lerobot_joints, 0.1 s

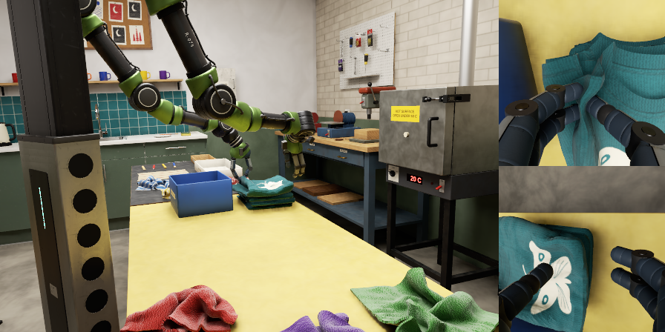R joints 17 17 65 63 -71 80, 640 -248 964, 31 25 -92, -40 -84 -36, 56, tips 0 -37 146, 12 36 147, -12 36 147. L joints -18 26 48 23 -38 144, 632 18 904, 0 0 -100, 77 -64 0, 0, tips 0 10 147, 12 -7 148, -12 -5 147. Torso joints 836. Base. Camera -535 -1055 1227, 74 65 -17, 65 -76 -4
{"right_j1.pos": 17.2, "right_j2.pos": 17.1, "right_j3.pos": 64.8, "right_j4.pos": 63.3, "right_j5.pos": -71.1, "right_j6.pos": 79.8, "right_grip.pos": 45, "right_thumb_x.pos": 0.0, "right_thumb_y.pos": -37.2, "right_thumb_z.pos": 145.6, "right_index_x.pos": 11.5, "right_index_y.pos": 36.1, "right_index_z.pos": 146.8, "right_middle_x.pos": -11.5, "right_middle_y.pos": 36.1, "right_middle_z.pos": 146.7, "left_j1.pos": -17.7, "left_j2.pos": 26.2, "left_j3.pos": 47.9, "left_j4.pos": 22.9, "left_j5.pos": -38.2, "left_j6.pos": 144.1, "left_grip.pos": 0, "left_thumb_x.pos": 0.0, "left_thumb_y.pos": 10.4, "left_thumb_z.pos": 146.6, "left_index_x.pos": 11.5, "left_index_y.pos": -7.1, "left_index_z.pos": 147.9, "left_middle_x.pos": -11.5, "left_middle_y.pos": -5.4, "left_middle_z.pos": 147.0, "t1.pos": 835.9, "forward.pos": 0.0, "left.pos": 0.0, "turn_left.pos": 0.0}

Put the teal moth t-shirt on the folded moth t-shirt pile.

{"right_j1.pos": 17.2, "right_j2.pos": 17.0, "right_j3.pos": 64.9, "right_j4.pos": 63.3, "right_j5.pos": -71.1, "right_j6.pos": 79.8, "right_grip.pos": 44, "right_thumb_x.pos": 0.0, "right_thumb_y.pos": -36.9, "right_thumb_z.pos": 145.6, "right_index_x.pos": 11.5, "right_index_y.pos": 36.6, "right_index_z.pos": 146.6, "right_middle_x.pos": -11.5, "right_middle_y.pos": 37.0, "right_middle_z.pos": 146.6, "left_j1.pos": -17.1, "left_j2.pos": 22.3, "left_j3.pos": 55.5, "left_j4.pos": 24.7, "left_j5.pos": -39.4, "left_j6.pos": 143.3, "left_grip.pos": 0, "left_thumb_x.pos": 0.0, "left_thumb_y.pos": -19.6, "left_thumb_z.pos": 129.1, "left_index_x.pos": 11.5, "left_index_y.pos": 16.6, "left_index_z.pos": 134.9, "left_middle_x.pos": -11.5, "left_middle_y.pos": 15.6, "left_middle_z.pos": 135.0, "t1.pos": 835.9, "forward.pos": 0.0, "left.pos": 0.1, "turn_left.pos": 0.0}
